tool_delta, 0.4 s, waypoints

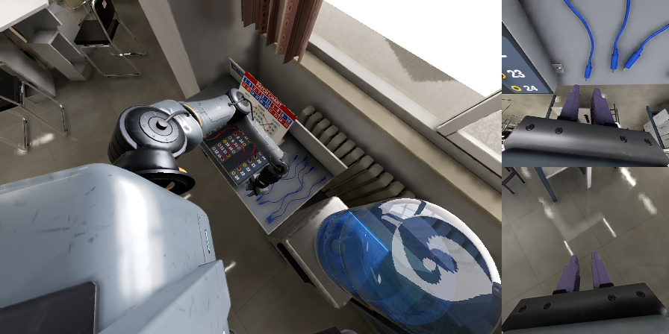R -430 924 -144, -51 86 -9, -29 -7 96, 24. L -5 878 200, -42 89 -17, 37 0 -93, 24. Base. Head 74 69. Camera 1744, 0 93 36, 100 0 0

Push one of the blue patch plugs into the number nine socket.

R500500500 L529499540498486497500 B500500500
